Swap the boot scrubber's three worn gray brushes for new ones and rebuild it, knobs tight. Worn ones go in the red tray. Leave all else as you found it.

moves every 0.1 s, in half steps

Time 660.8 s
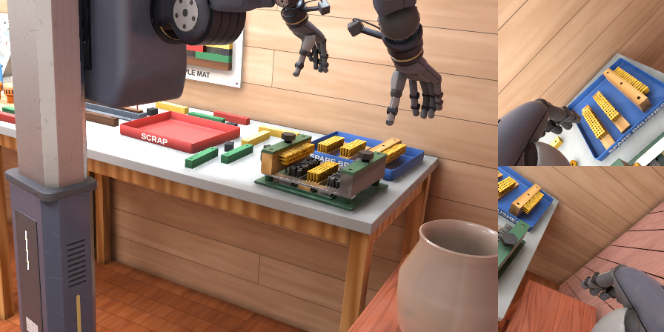C519 R581570552500600500569500573096t515488623i521606624m504606625r487607622l472604602e531468487 L544567650500600500431500427096t515512623i521394624m504394625r487393622l472396602e452526665

R500502500 L500502500
E510501
E535504
E567507
E595510
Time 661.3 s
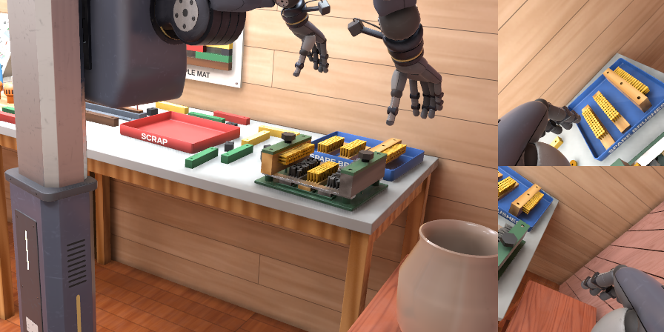C519 R582570552500600500569500573096t515488623i521606624m504606625r487607622l472604602e531468487 L544567650500600500431500427096t515512623i521394624m504394625r487393622l472396602e452526665

E608512
E601511
E576508
hold
hold
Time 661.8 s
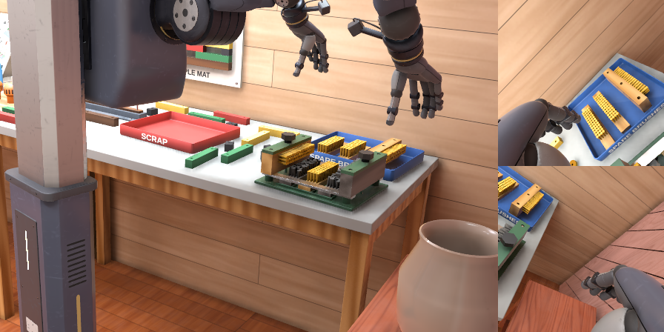C519 R582570552500600500569500573096t515488623i521606624m504606625r487607622l472604602e531468487 L544567650500600500431500427096t515512623i521394624m504394625r487393622l472396602e452526665

hold
hold
hold
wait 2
B503500499
B513500497
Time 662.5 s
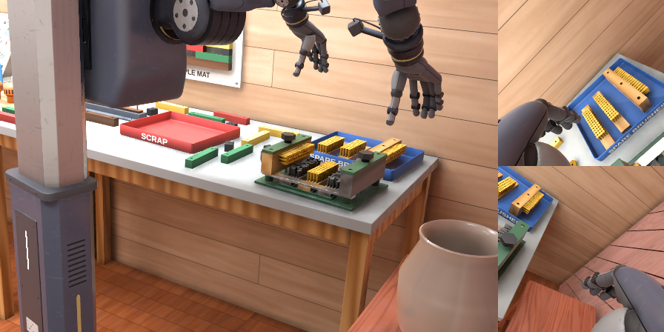C519 R582570552500600500569500573096t515488623i521606624m504606625r487607622l472604602e531468488 L544566650500600500431500427096t515512623i521394624m504394625r487393622l472396602e453526665

B528500493
B542500489
B551499487
B555499485
B555499487
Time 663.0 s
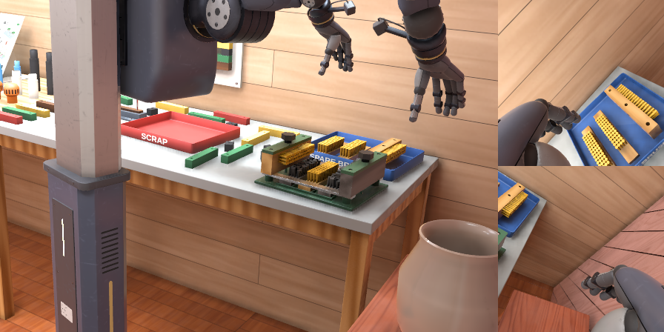C519 R596570562500600500571500570096t515488623i521606624m504606625r487607622l472604602e545468500 L561567661500600500429500430096t515512623i521394624m504394625r487393622l472396602e473526681

B549499489
L495498496 B539500491
B525500494
B510500497
hold
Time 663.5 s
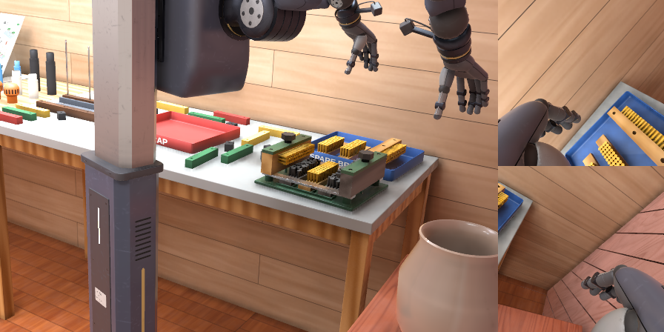C519 R612571571500600499574501568096t515488623i521606624m504606625r487607622l472604602e556468509 L581567672499600500426499432096t515512623i521394624m504394625r487393622l472396602e490525692

hold
hold
hold
R503506505
hold
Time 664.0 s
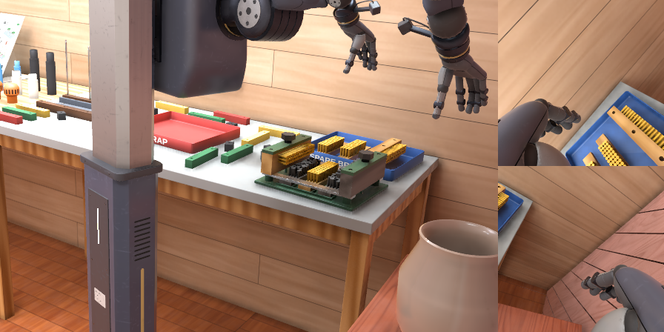C519 R611570571500600500574500568096t515488623i521606624m504606625r487607622l472604602e556468509 L580567671500600500426500432096t515512623i521394624m504394625r487393622l472396602e490526692

hold
hold
hold
hold
Lr500502500
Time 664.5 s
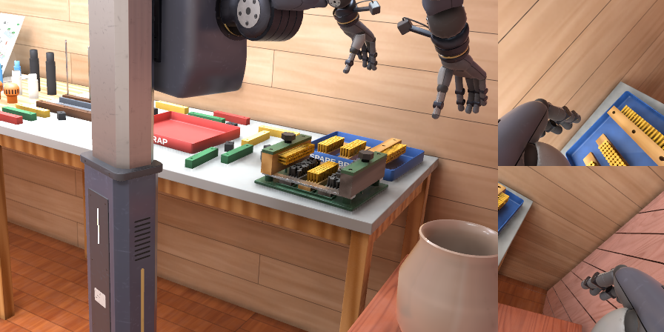C519 R611570570500600500574500568096t515488623i521606624m504606625r487607622l472604602e556468509 L580567671500600500426500432096t515512623i521394624m504394625r487393622l472396602e490526692

Li501500500m501500500r500520501l501508504
Li502500500r501552487l503537506
Lm502500500r502563458l507561486
Li502500500r502544447l507556457
Lr502516459l505528452
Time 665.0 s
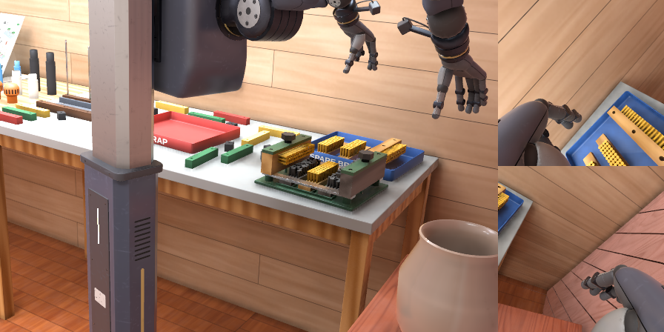C519 R611570570500600500574500568096t515488623i521606624m504606625r487607622l472604602e556468509 L580567671500600500426500432096t515512623i523395624m506394625r489459585l478456591e490526692

Lr501502485l501505470
Lr500500498l500499493
Lr500500498l500500498
Rr500499500 Lr500499497
Ri501500500m501500500r500480501l501492504
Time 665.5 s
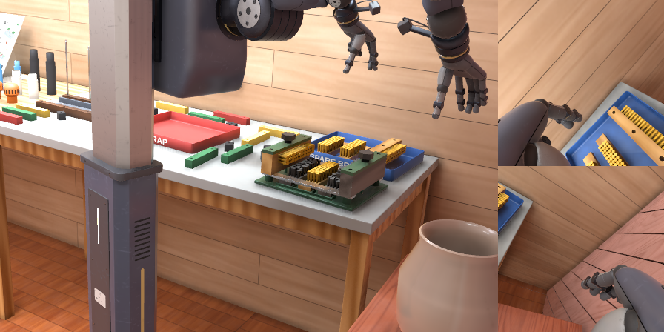C519 R611570570500600500574500568096t515488623i521606624m504606625r487606622l472604602e556468509 L580567671500600500426500432096t515512623i524395624m506394625r490460568l479461561e490526692

Ri502500500m502500500r501448487l503463506 Lr500500498l500500499
Rr502436457l507439486
Ri502500500r502456447l507444457
Rr502484459l505472452
Rr501498485l501495470
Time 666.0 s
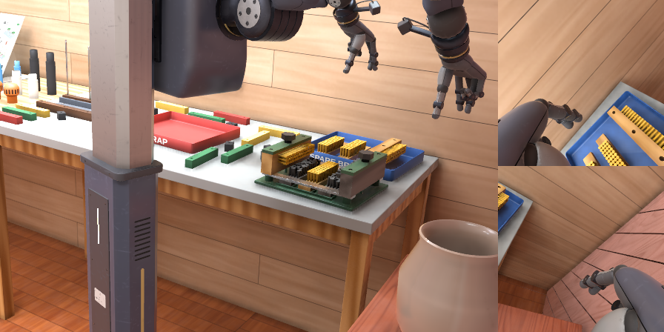C519 R611570570500600500574500568096t515488623i524605624m506606625r490540570l479538565e556468509 L580567671500600500426500432096t515512623i524395624m506394625r490460566l478461560e490526692

Rr500500498l500501493
Rr500500498l500500498
Rr500501497 L501504497497500499500
L500508490492500498500
Rr500500498l500500499 L500514483485498496500e496500505
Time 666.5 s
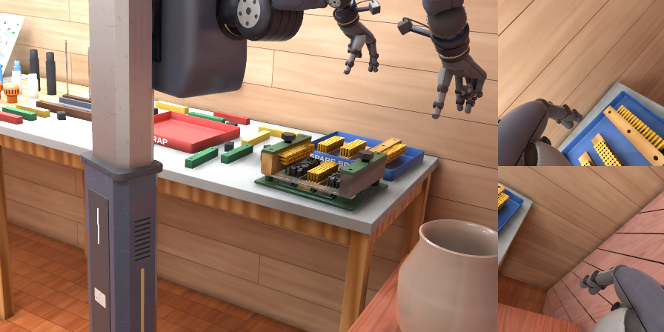C519 R611570570500600500574500568096t515488623i524605624m506606625r490540567l479539560e556468509 L580568669501600495426498432096t515512623i524395624m506394625r490460566l478461560e489526692

L501518473477498494500e496500505
L503520462468496492500e490508507
L504524452459494494500e488514508
L502524443451492492500e490510510
L501520434441488492500e486512512
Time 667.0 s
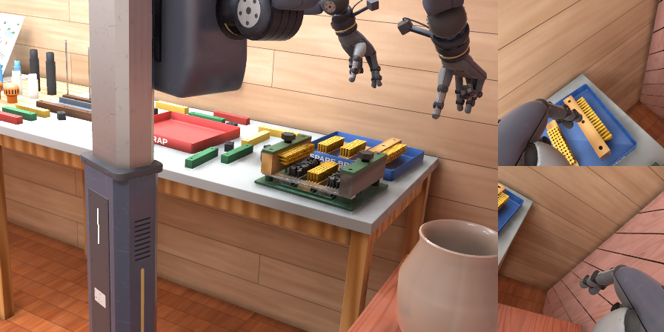C519 R611570570500600500574500568096t515488623i524605624m506606625r490540566l478539560e556468509 L581573654509591460430477433096t515512623i524395624m506394625r490460566l478461560e487528694

L498510429435482493500e480520513
L497502427426478494500e478522515
L497492425417472498500e478520515
L499478431410468503500e478518515
L501462441404464507500e474522515
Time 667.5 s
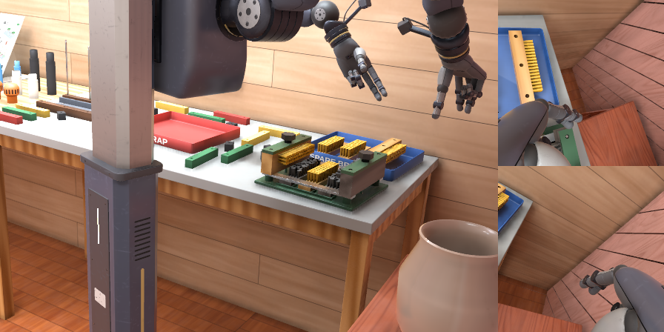C519 R611570570500600500574500568096t515488623i524605624m506606625r490540566l478539560e555468509 L581568633527539412445431453096t515512623i524395624m506394625r490460566l478461560e482534698

L503448454397458512500e471526515
L504436466391456518500e473524514
L503428479388458523500e476520511
L503422493385458527500e475524510
L503424508383460534500e477524508
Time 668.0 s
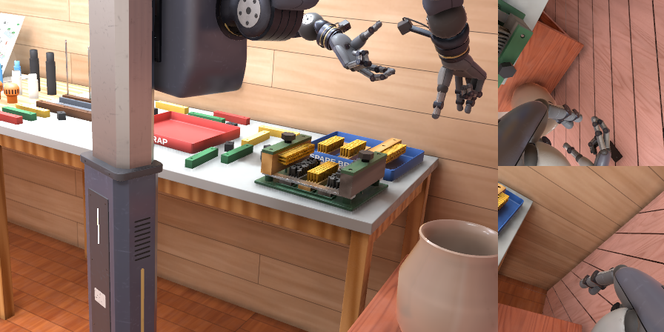C519 R611570570500600500574500568096t515488623i524605624m506606625r490540566l478539560e556468509 L584545627565460435471408528096t515512623i524395624m506394625r490460566l478461560e475540701

L500436522380462537500e477522508
L499454537381464542500
L495476549382464546500
L493502553384464550500
L488526554387464550500
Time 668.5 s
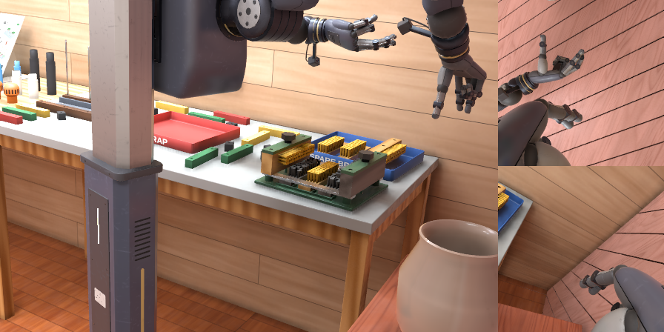C519 R611570570500600500574500568096t515488623i524605624m506606625r490540566l478539560e555468510 L584538642594469515476473593096t515512623i524395624m506394625r490460566l478461560e469545703

L480548550391466552500
L470566542397466555500e476518504
L460578530404464555500e479512505
L449586518412464555500e479516502
L440588507419464555500e479516502
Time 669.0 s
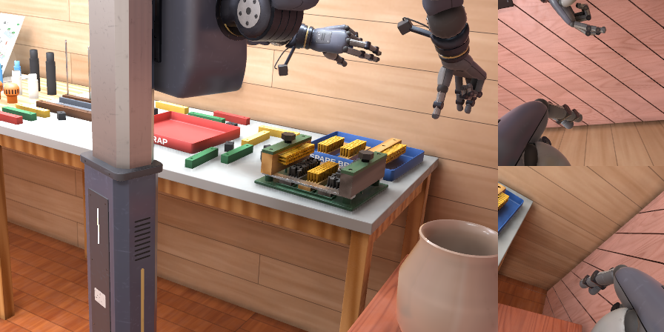C519 R611570570500600500574500568096t515488623i524605624m506606625r490540566l478539560e556468509 L573561652578549539441536573096t515512623i524395624m506394625r490460566l478461560e462551704

L433584497429466555500e482510502
L427580492438466554500e485506503
L423574487445468551500e485506503
L424564481454470546500e487506502
L426552480461472543500
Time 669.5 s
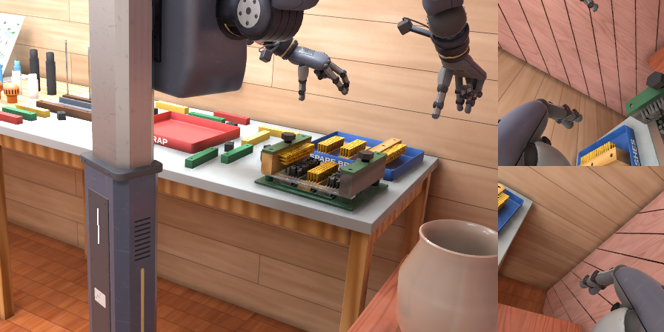C519 R611570570500600500574500568096t515488623i524605624m506606625r490540566l478539560e556468509 L553581649537591520411529534096t515512623i524395624m506394625r490460566l478461560e457554705

L429544481469476540500
L437534482476480536500
L447528485481484530500
L456522489487488523500e495496503
L468514492490492517500
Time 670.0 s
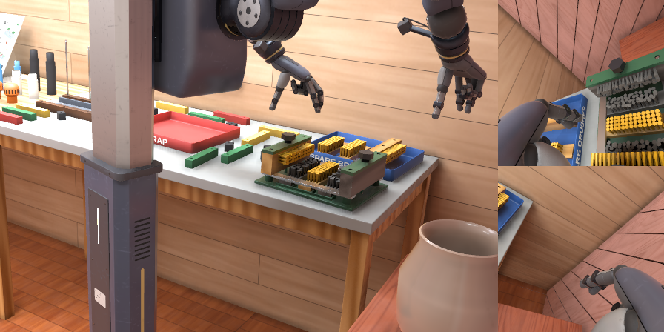C519 R611570570500600500574500568096t515488623i524605624m506606625r490540566l478539560e556468509 L534590644504600502401503512096t515512623i524395624m506394625r490460566l478461560e454556705

L479508495495494511500
hold
L499502498498500501500
hold
hold
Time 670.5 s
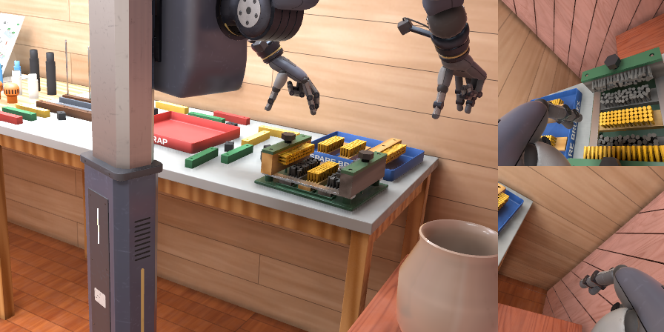C519 R611570570500600500574500568096t515488623i524605624m506606625r490540566l478539560e556468509 L532591643500600500400500509096t515512623i524395624m506394625r490460566l478461560e454556705

hold
hold
L500504500
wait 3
R499504498
R497506495501502502500e498508489
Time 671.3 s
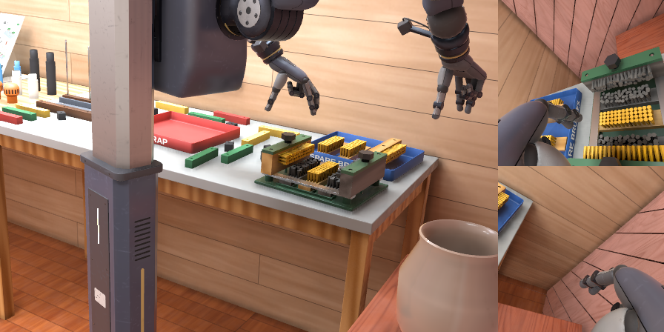C519 R611570570500600500574500568096t515488623i524605624m506606625r490540566l478539560e556468509 L532591643500600500400500510096t515512623i524395624m506394625r490460566l478461560e454556705

R494512487499504503500e498516475
R492518481501506504500e497526463
R487528477502508506500e497538453
R480536477501508509500e499552445
R474544484502508511500e502566443 L500502500
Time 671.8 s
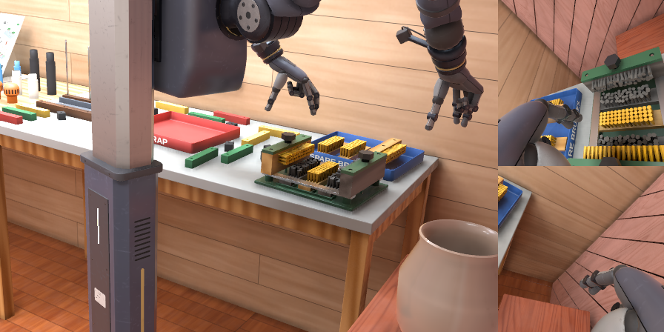C519 R606577565494600501578504563096t515488623i524605624m506606625r490540566l478539560e555477498 L532591643500600500400500510096t515512623i524395624m506394625r490460566l478461560e454556705

R469550494502506511500e506580445
R465554509502502511500e510592450
R457556526502500511500e517602464
R454554543502496511500e524608479
R454548560500492507500e532610490
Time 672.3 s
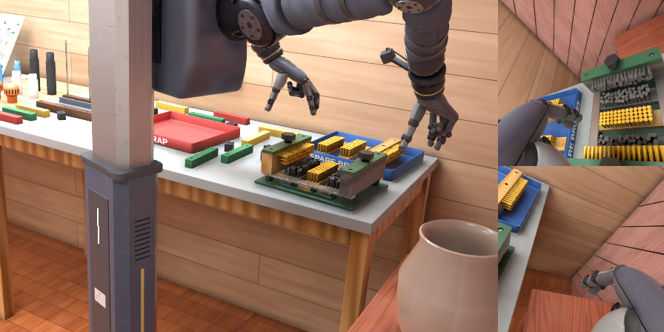C519 R595591572484599504577510563096t515488623i524605624m506606625r490540566l478539560e559504486 L532591643500600500400500510096t515512623i524395624m506394625r490460566l478461560e454556705

R453538573499488503500e539608512
R454526582500484500500e544594526
R456516585499482496500e545586542
R459506586499482491500e546576551
R464496582499484488500e545556556
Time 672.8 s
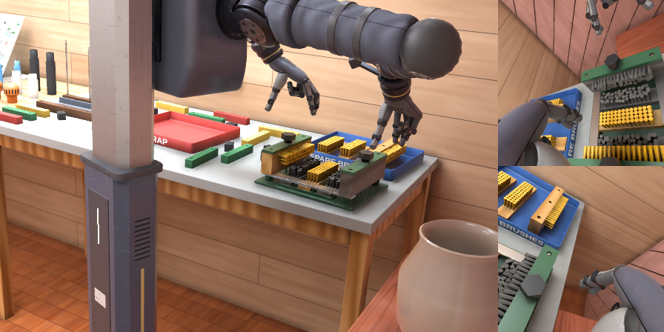C519 R584596595487599501567508574096t515488623i524605624m506606625r490540566l478539560e571530495 L532591643500600500400500510096t515512623i524395624m506394625r490460566l478461560e454556705

R468488575501484487500e540540560
R472484562501486487500e533530555
R477484552501488487500e528520551
R482486541499492488500e524514542
R489490527500494493500e515508529
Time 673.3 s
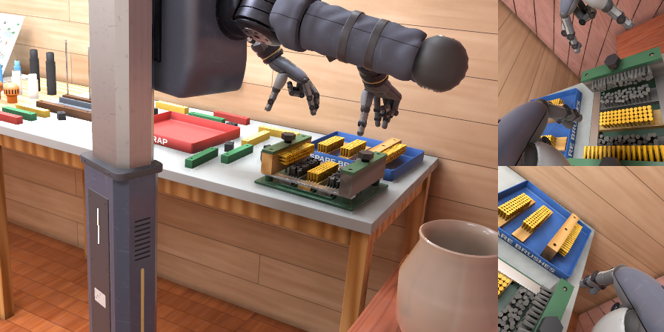C519 R578592610498600500559501581096t515488623i524605624m506606625r490540566l478539560e580537509 L532591643500600500400500510096t515512623i524395624m506394625r490460566l478461560e454556705

R495496513501496494500e507500514
R498500504
R498502501500500500500
hold
R500502500
hold
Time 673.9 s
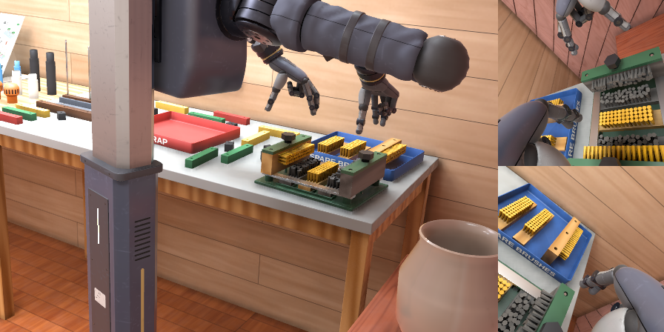C519 R578591611500600500558500581096t515488623i524605624m506606625r490540566l478539560e581538512 L532591643500600500400500510096t515512623i524395624m506394625r490460566l478461560e454556705

hold
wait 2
R499514498500518500500t500505501i500492501m500495500 L500506500500518500500t500495501i500508501m500505500
R499528498500536500500t500512501i500485501m500488500 L500512500500540500500t500488501i500515501m500512500
R500538500500550500500i500486501m500488500 L498516501500560500500i500514501m500512500
R500544500500558500500t500513500i500489500m500488500 L498520501500576500500t500487500i500511500m500512500
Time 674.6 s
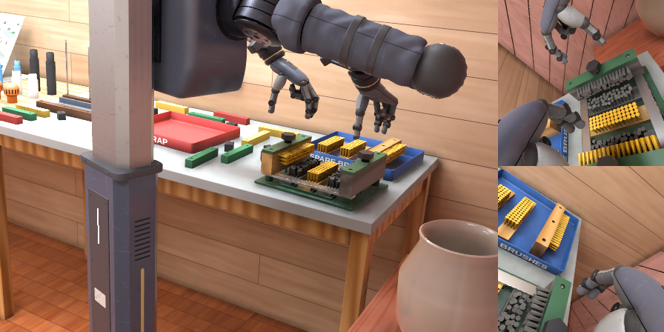C519 R578596610500600500576500565082t515498624i524592626m506596625r490540566l478539560e582543516 L532593643500600500407500537081t515502624i524408626m506404625r490460566l478461560e451553707

R500538500500550500500t500506500i500496500m500490500 L501520502500584500500t500494500i500504500m500506500
R500526500500536500500t500507500i500497500m500495500 L501520502500586500500t500493500i500503500m500505500
R500514500499518498500t500503500i500501500m501500500 L500520500500586500500t500497500i500499500m500501500
Rt500511500i500496500m500497500r500500499l500500499 L499520498500586500500t500488500i500504500m500504500r500500499l500500499
R500502500500500500500t500501500i500499500m500498500r500501500l501500500 L499520498499584498500t500499500i500501500r500500499l501500500
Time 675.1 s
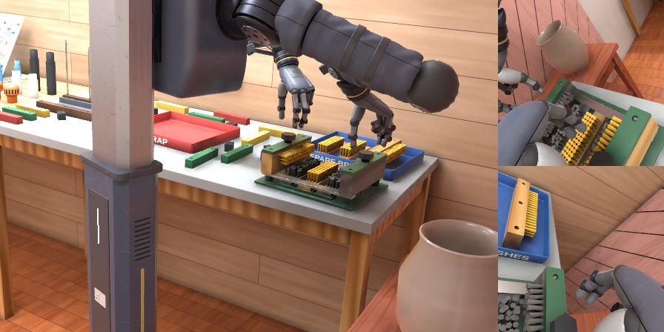C519 R578602610500600500591500541066t515507624i524587626m506589625r490540566l478539560e583550524 L532598643500600501462499592066t515492624i524413626m506411625r490460566l478461560e458550706

Rt500510500i500496500m500494500r500500499l501500499 L499518498499576498500t500490500i500505500m500506500l501500499
Rt500496500i500501500m500499500r500500501l501500500 L499514498500558500500t500504500i500499500m500501500r500500501l501500500
Rt500497500 L499510498500540500500
Rm500502500 L500506500500522500500
hold
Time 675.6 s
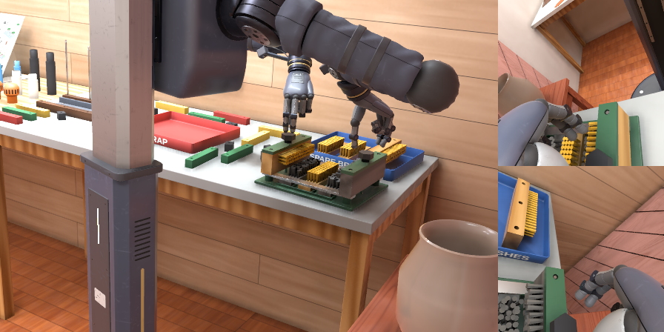C519 R578602610500600500591500541063t515508624i524586626m506586625r490540566l479539559e583550524 L532601643500600500510500600063t515492624i524414626m506414625r490460566l479461559e468552701

hold
hold
R500518500t500509500i500492500m500491500 L498520501t500491500i500508500m500508500
R498532501t500513500i500489500m500488500 L498534501t500488500i500511500m500512500
R498536501i500489500m500488500 L499538503500498500500t500488500i500511500m500512500
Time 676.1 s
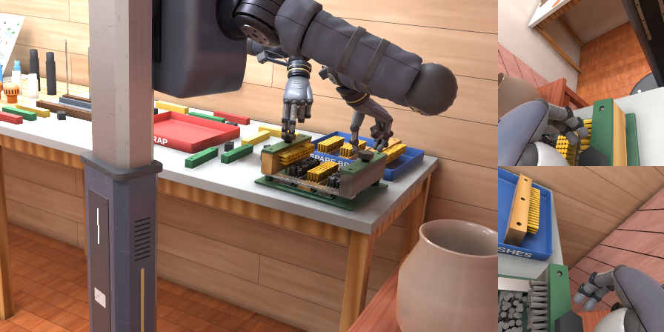C519 R577605610500600500591500542051t515514624i524580626m506579626r490540566l479539559e583551524 L532605643500600500510500600051t515486624i524420626m506420625r490460566l479461559e467553701

R499532503t500510500i500488500m500488500 L499532503t500490500i500512500m500512500
R498520501t500509500i500487500m500488500 L498520501t500491500i500513500m500512500
Rt500509500i500488500m500490500 Lt500491500i500512500m500510500
Rt500506500i500498499m500499499 Lt500497500i500502500m500501500
R499504498500496500500t501517495i498490497m500490496r500500498l500500499 L501504502503496501500t501482495i498509497m500509496r500500498l500499499
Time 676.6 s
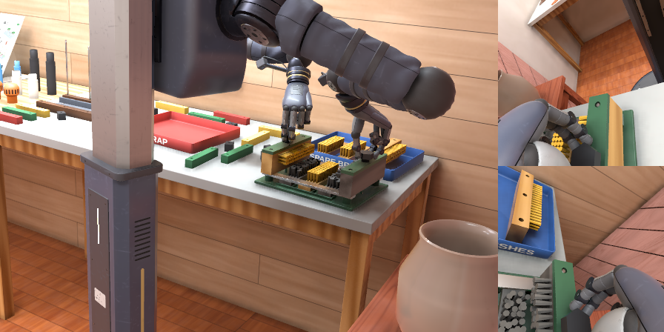C519 R578609611500600500591500542030t515524625i524569626m506569626r490540566l479539559e582553524 L532609643500600500509500600030t515476625i524432626m506431626r490460566l479461559e467556700

R499504498500478500500t504536485i497480493m499481491r500500497l500500498 L499504503501476502500t504463484i497519492m499518491r500500497l500500498e485494510
R500502500500456500500t506547474i496472489m499474487l500500497 L501502502500454500500t506452474i496527489m499525487l500500497
R500502500500434500500r500500497e496452452 L500502500502434499500r500500497l501500497
R498502501500418500500t502548473i496469487m498474487r500500497l501501497 L500502500502418499500t507452474i496529489m499527487r500500497
R496502501500412500500i496471489r500500497 L501502502499412498500i497529488r500500497l501499498
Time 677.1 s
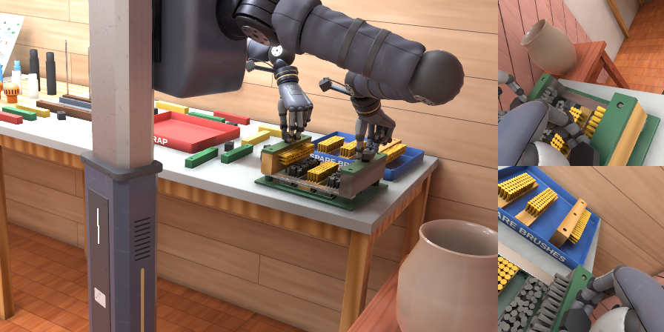C519 R578609611500600500555500583022t525529623i521567625m505565624r490540562l479539555e581544514 L532609643499600501454499589026t517473624i518432625m504433625r490460562l479461556e457555704

R496502501501412502500t494545476i497472489m496477489r500500497l501501498 L501500502499414498500t506453475r500500497l500500498e450514508
R499500498501420502500t492541478m502479490r500500497l500500498 L501500502500424500500e459534494
R499500498500430500500t489539480i504469488l500500498 L498502501500432500500t499454474i505532487m504523489r500500497l500500498
R500500500500434500500t484536481i505469487m506483491r500501497l500500498 L498502501500434500500
R496500501499434503500t480534482i503470488m503484492l500501498 L498500501500436500500t496453474m505521489r500499498l500499498
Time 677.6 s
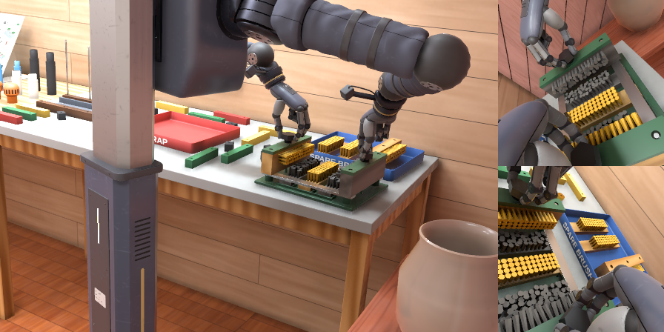C519 R578609611500600500489500599020t529530623i524566626m505563624r490540558l479540552e581537511 L532609644499600500408499539023t521473624i519431626m499439624r490460558l479460553e447563703

R494500499498434501500t479532484i499479492m502485493e514490524 L498502501500436500500
R500500500500446500500t483529487i497486495m501486494r499501499 L499502498500446500500t496457477i500530488m505518491r500499499l500499499
R507500503501470502500t490526490i496495498m501485494l500501499 L499502496500470500500t498460480i499527490m501520491r499499499l500499499
R508500504t495524492i497496499m499485495r499501499 Lt501464484i498523492m500520491
Rt499527491i498494498m499481493r500502499 Lt507469488i495517494m501518492r499499499l500499499
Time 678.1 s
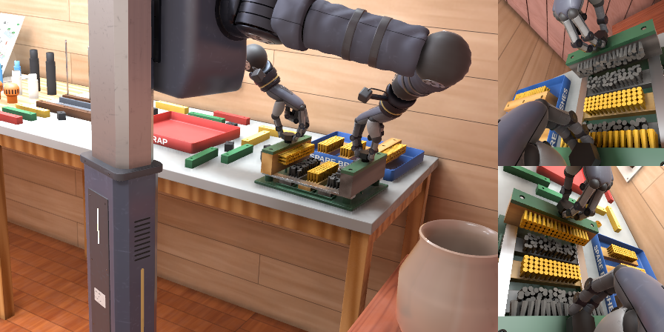C519 R576609610499600500459499591023t509527623i525561624m507569625r490541556l478541551e583536515 L532609643501600500400501508022t505471622i526436625m507433625r490459557l478459551e446570699

Rt501531488i497491497m499479492 L501500502t510474491i496514496m499516494r500499499
Rt500520494i498495498m499487496r500501500 Lt507484496i497508498m499510497
R509500506t500503499i500499500m499498500r500499500 Lt501497500i500502500m501502500r500500501
Rt500499500i500501500m499501500 L500500500t499500500i500499500m501499500r500501501l500501501
Rt499498500i500503500m500503500r500499500 Lt499501499i500498499m501497499
